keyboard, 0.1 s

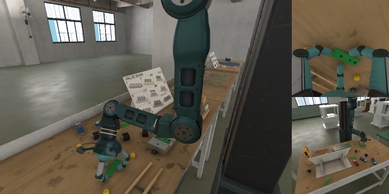R -136 486 423, 0 100 0, 29 0 96, 49, tips 0 -33 138, 28 16 138, -29 17 138. Base. Camera 493, 0 38 93, 100 -1 0

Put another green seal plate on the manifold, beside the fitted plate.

> f2
